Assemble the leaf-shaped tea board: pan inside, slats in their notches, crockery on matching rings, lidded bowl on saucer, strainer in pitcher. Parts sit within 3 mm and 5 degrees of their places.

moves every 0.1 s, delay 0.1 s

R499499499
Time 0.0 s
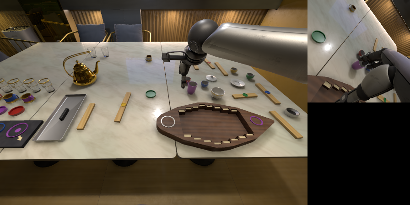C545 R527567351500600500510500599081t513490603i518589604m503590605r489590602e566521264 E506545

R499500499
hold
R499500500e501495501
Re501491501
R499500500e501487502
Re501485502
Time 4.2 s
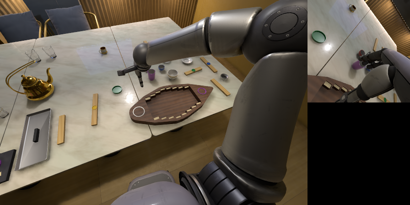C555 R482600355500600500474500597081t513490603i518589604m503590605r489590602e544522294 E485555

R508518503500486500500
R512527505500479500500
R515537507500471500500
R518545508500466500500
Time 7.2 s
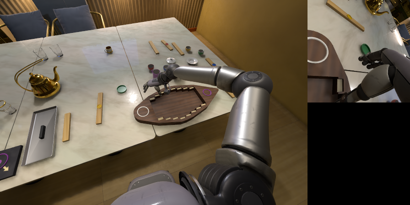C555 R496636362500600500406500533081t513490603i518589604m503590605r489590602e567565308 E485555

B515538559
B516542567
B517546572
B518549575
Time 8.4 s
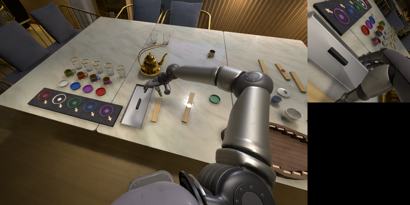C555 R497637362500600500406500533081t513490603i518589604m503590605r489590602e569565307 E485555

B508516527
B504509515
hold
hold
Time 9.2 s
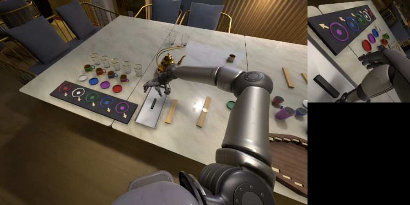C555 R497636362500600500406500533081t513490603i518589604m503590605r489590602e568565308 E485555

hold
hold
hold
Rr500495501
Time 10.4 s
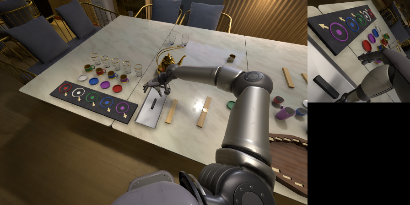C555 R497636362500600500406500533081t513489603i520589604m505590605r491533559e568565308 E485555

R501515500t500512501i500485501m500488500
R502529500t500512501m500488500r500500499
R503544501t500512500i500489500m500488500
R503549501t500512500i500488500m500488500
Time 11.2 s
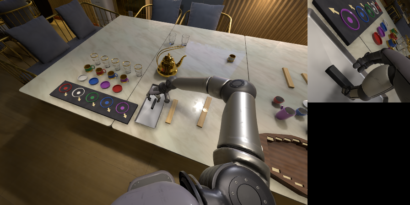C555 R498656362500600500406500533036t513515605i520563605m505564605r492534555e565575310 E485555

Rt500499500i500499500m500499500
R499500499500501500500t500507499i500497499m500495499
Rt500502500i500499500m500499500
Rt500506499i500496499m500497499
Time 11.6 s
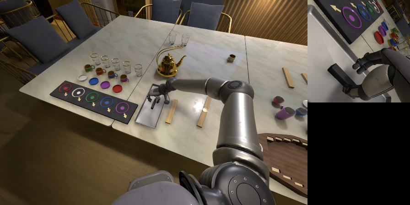C555 R498657363500600500406500533030t513517604i520560605m505560605r492534555e564576310 E485555

Rt500499500i500501500m500501500
R500502500
R499510500
R499517500
R499520500
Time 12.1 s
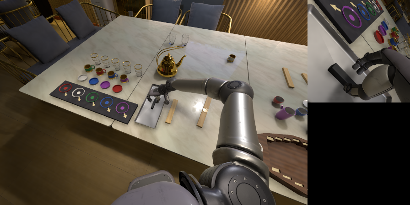C555 R498658363500600500406500534029t513518604i520560605m505560605r492534555e564577310 E485555

R499517500
hold
hold
hold
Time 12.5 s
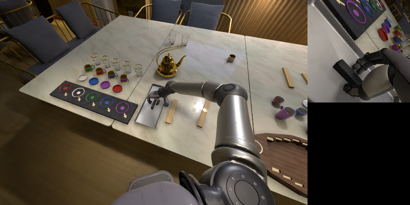C555 R498664363500600500406500534030t513518604i520561605m505560605r492534555e562580310 E485555

hold
Rt500503500i498495500m498495500
Rt501512501i499494501m498494502
Rt501513501m498494502
Rt501511500i500494500m499494501
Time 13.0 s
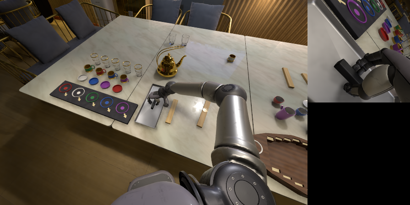C555 R498664363500600500406500534024t513521604i518557605m504557605r492534555e562581311 E485555

Ri499494500m500492499
Rt500509498i499494500
Rt500511497i499494500m501490497
Rt501515495i500494500
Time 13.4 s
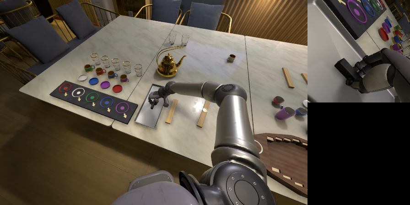C555 R498664363500600500406500534011t514528605i518552606m503552607r492534555e562581311 E485555

Rt500516495i500493499
Rt500516494i500492498
Rt499517494
Rt499518494
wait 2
R500492499
R500482499
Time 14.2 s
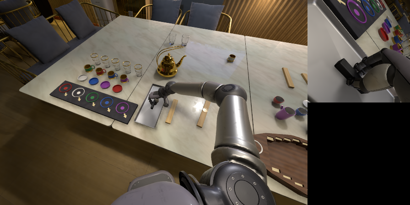C555 R498664363500600500406500534009t513530605i518551607m503551607r492534555e562581311 E485555

R499464500
R499448499e514472495
R500433499e516463492
R505426498500502500500e519461489
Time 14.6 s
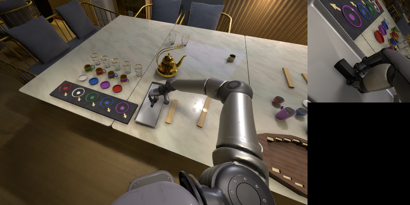C555 R498656363500600500406500534009t513530605i518551607m503551607r492534555e564575310 E485555

R522432497500509500500e528461481
R542446494500517500500e539467471
R561465492500524500500e547476462
R572478491500529500500e550487456
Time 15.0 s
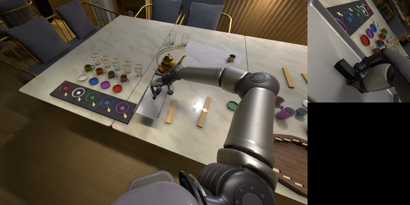C555 R504635362500600500409500541009t512530605i518551607m503552608r492534555e573563304 E485555

R577487491500531500500
R579491490500532500500
R579493490500533500500
R579493490500533500500
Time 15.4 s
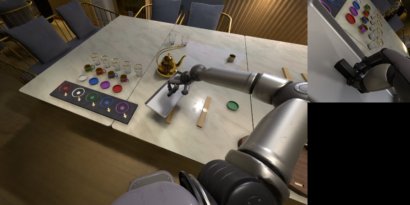C555 R528630360500600500427500568009t512530605i518551607m503552608r492534555e588560290 E485555

R577494491500532500500
R573494492500530500500
R562495493500525499500
R548496495500520499500
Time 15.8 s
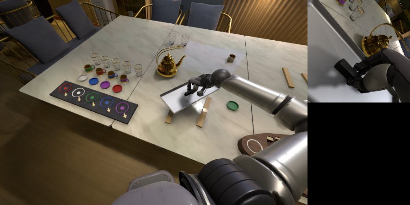C555 R553628358499600501454499589009t512530605i518551607m503552608r492534555e600572273 E485555

R534496496500514499500
R523497498499510499500
hold
R506498499
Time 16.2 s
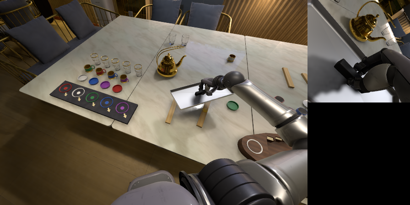C555 R566627356500600501472499596009t512530605i518551607m503552608r492534555e602582265 E485555

hold
hold
hold
hold
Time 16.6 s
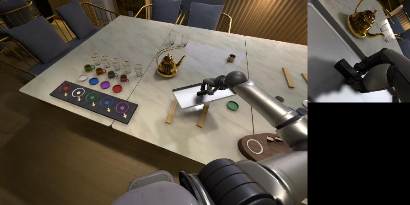C555 R568627356500600500474500597009t512530605i518551607m503552608r492534555e602582265 E485555

B499498497
B498494488
B495487475
B492480462
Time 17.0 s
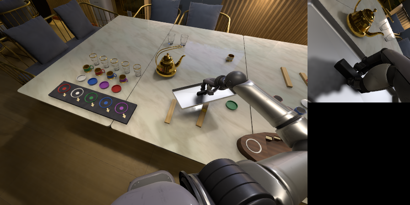C555 R568627356500600500474500597009t512530605i518551607m503552608r492534555e603582264 E485555

B489474450
B487470441
B485467434
B484464428
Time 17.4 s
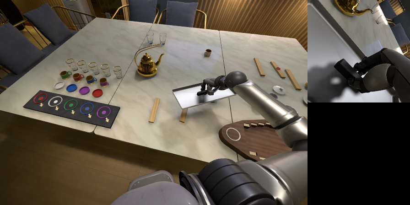C555 R568627356500600500474500597009t512530605i518551607m503552608r492534555e602582264 E485555

B483463425
B483463425
B484464427
B485466431
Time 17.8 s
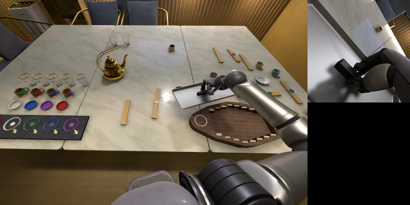C555 R567627356500600500474500597009t512530605i518551607m503552608r492534555e602582264 E485555

B487469439
B489473448
B491479458
B494485470
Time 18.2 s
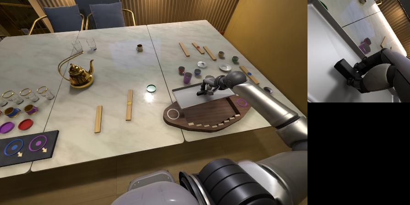C555 R567627356500600500474500597009t512530605i518551607m503552608r492534555e601582265 E485555

B497492484
hold
hold
hold
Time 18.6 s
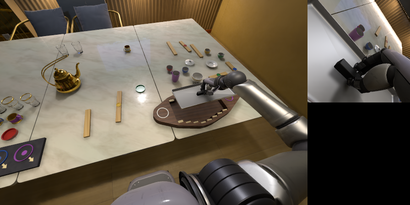C555 R567627356500600500474500597009t512530605i518551607m503552608r492534555e601582265 E485555

hold
hold
R500509498501501500500
R501520497503501501500
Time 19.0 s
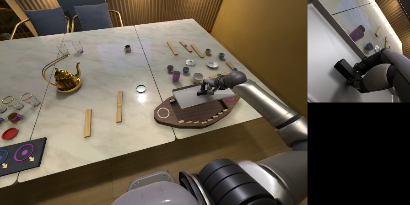C555 R567627356500600500474500597009t512530605i518551607m503552608r492534555e602582265 E485555

R503538496505502501500
R504549496506503502500
R503552496
R501547497503502501500
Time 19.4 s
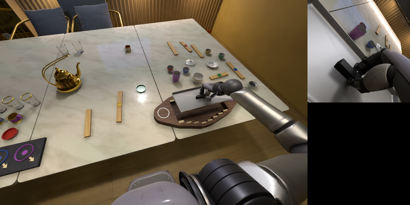C555 R569637356499600504476496597009t512530605i518551607m503552608r492534555e602585262 E485555

R500537498
R499526499
R499515499
hold
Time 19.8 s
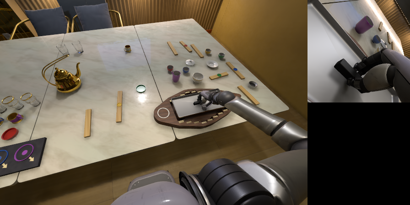C555 R569651355498600506478493597009t512530605i518551607m503552608r492534555e602583265 E485555

hold
R499499500
hold
hold
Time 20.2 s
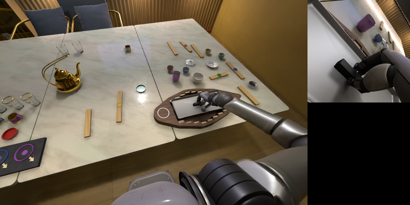C555 R569653355498600507478493597009t512530605i518551607m503552608r492534555e602581266 E485555

hold
R499499500499499500500
hold
hold
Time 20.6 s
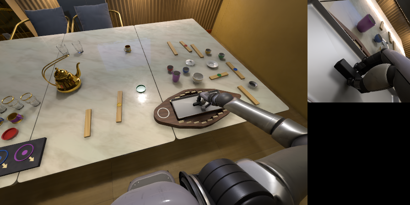C555 R569653355498600506477494597009t512530605i518551607m503552608r492534555e602581266 E485555

R499500500
R499503500
R499509500
R499515500
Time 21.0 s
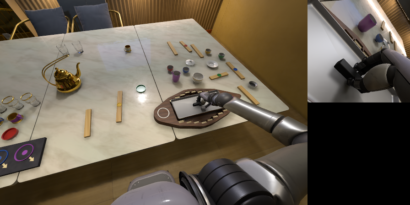C555 R569654355498600506477494597009t512530605i518551607m503552608r492534555e601579268 E485555

R499518499
R498518499
R498515499
R498511499
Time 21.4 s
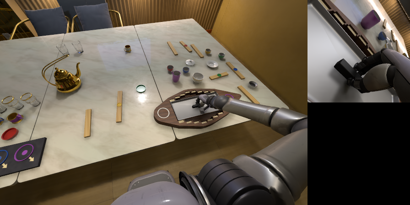C555 R569659355498600506477494597009t512530605i518551607m503552608r492534555e599573274 E485555

R498507499
hold
hold
hold
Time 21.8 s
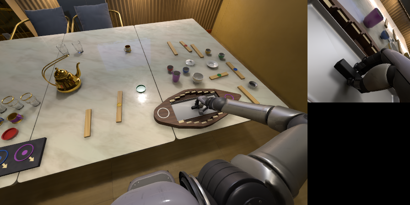C555 R569662355498600506477494597009t512530605i518551607m503552608r492534555e598572277 E485555

hold
hold
Rt499501499i500496499m500495498
Rt501500500i500499500m500499500
Rt500499500i500502500m500502500
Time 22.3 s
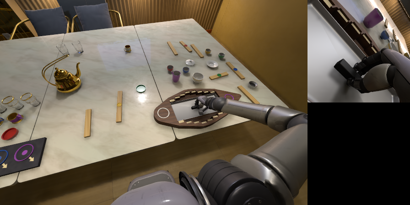C555 R569662355498600506477494597010t512528605i519551607m503551608r492534555e598572277 E485555

Rt500499500i499504500m500504500
Rt500498500i499505500m500505500
Rt500494499i499507499m500507499
Rt500489499i501510499m501509499
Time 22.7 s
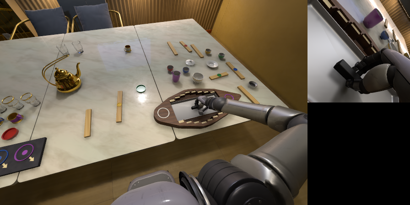C555 R569662355498600506477494597017t512526606i518555607m503556608r492534555e598572277 E485555

Rt500491499i501507498m501506498
Ri502504499m502503499
Rm501500499
Ri501499500
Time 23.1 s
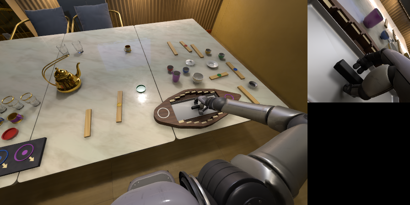C555 R569662355498600506477494597033t512517605i519563605m505562606r492534555e598572277 E485555

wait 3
R500493500t500492500i500508500m500508500
R500486500
R501474502500501499500
R502465504499502500500e512527469
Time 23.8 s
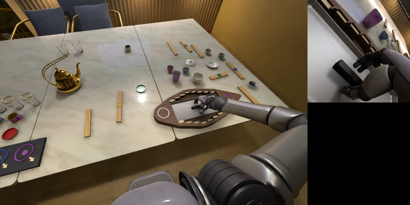C555 R569660355498600506477494597043t512512605i520567606m505567606r492534555e598572276 E485555

R510464515497508500500
R521467528496515500500
R529473538496519499500
R529479540496520499500
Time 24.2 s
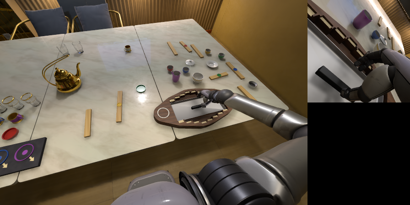C555 R572650360499600504484496599048t512509605i520569605m505570606r492534555e600574273 E485555

R523484533497517499500
R516489524498513499500
R509493514
R504496507500504500500
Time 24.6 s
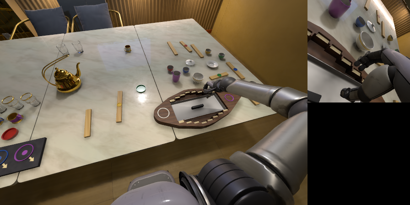C555 R581645370500600499504501600048t512509605i520569605m505570606r492534555e593563284 E485555

hold
hold
hold
hold
B500498501
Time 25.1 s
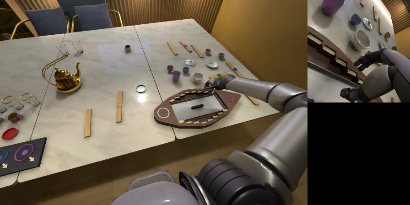C555 R582644372500600499507501600048t512509605i520569605m505570606r492534555e592562285 E485555

B499493504
B498484508
B497475512
B496467515
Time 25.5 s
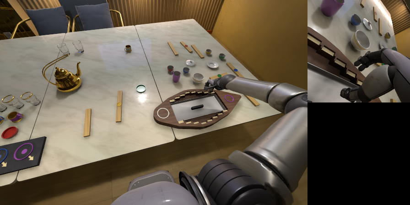C555 R583644372500600499507501600048t512509605i520569605m505570606r492534555e593562286 E485555

B495460519
B495453522
B495447525
B494442528
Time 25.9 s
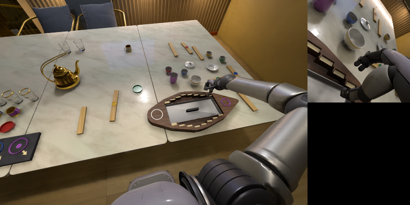C555 R583644372500600499507501600048t512509605i520569605m505570606r492534555e593562286 E485555

B493438530
B493434531
B494432533
B494430534
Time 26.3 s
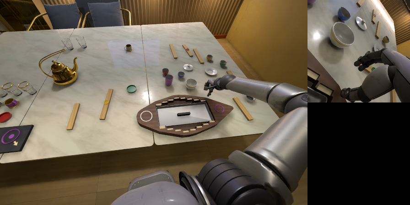C555 R582644372500600499507501600048t512509605i520569605m505570606r492534555e592562286 E485555

B493430534
B493431533
B493433532
B493436531
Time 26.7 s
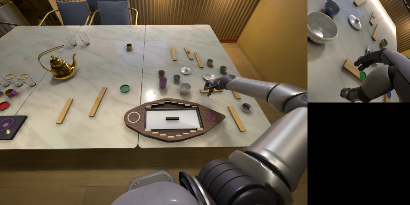C555 R582644372500600499507501600048t512509605i520569605m505570606r492534555e592562285 E485555

B494439529
B494444526
B495450524
B495456521
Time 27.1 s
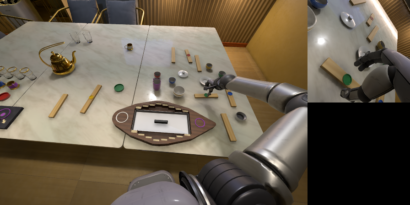C555 R582644372500600499507501600048t512509605i520569605m505570606r492534555e592562285 E485555

B496463518
B497471514
R498499499 B498479510
B498487506
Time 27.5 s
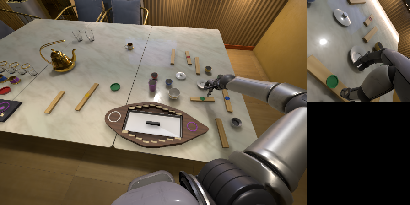C555 R582644372500600499507501600048t512509605i520569605m505570606r492534555e591562285 E485555

hold
hold
hold
hold
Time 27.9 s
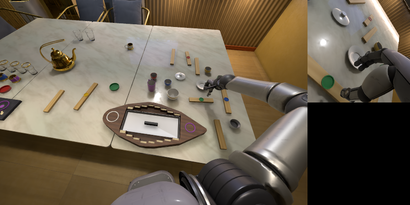C555 R582644372500600499507501600048t512509605i520569605m505570606r492534555e592562286 E485555

hold
R497507499
R494515498
R492526497
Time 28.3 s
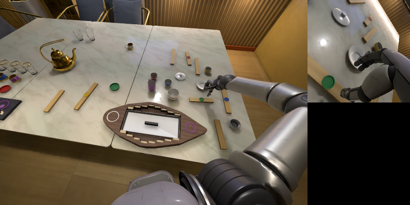C555 R582645372500600499507501600048t512509605i520569605m505570606r492534555e592562286 E485555

R492533497501499500500
R494533498
R496527498
R498518499
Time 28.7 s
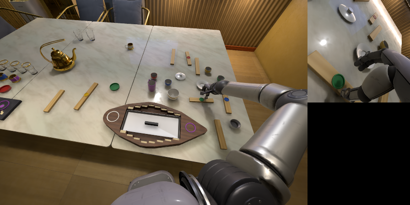C555 R580654371500600500507500600048t512509605i520569605m505570606r492534555e589564290 E485555

R499509499500500500500
R499503499
hold
hold
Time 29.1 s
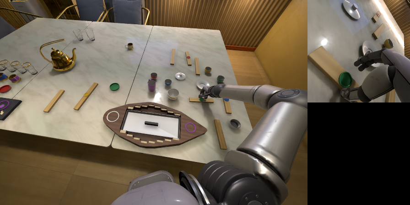C555 R580658371500600500506500600048t512509605i520569605m505570606r492534555e588566292 E485555

R499506499
R498512499
R498516499
R499516499
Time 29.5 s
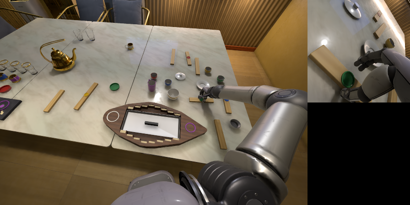C555 R579661371500600500506500600048t512509605i520569605m505570606r492534555e587567293 E485555

R499511499
hold
R499502500
hold
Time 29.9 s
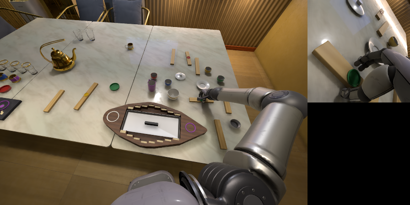C555 R579664371500600500507500600048t512509605i520569605m505570606r492534555e586569294 E485555

hold
hold
Rt501507500i498494500m498495500
Rt502512500i498495500
Ri499495500m499495500
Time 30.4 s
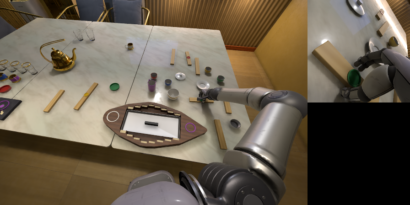C555 R579665371500600500507500600043t513511605i519567606m504568606r492534555e586570294 E485555

Ri499495500m500495500
Ri500495500m500495500
Ri500495500m500495500
Rt500502500i500495500m500495500
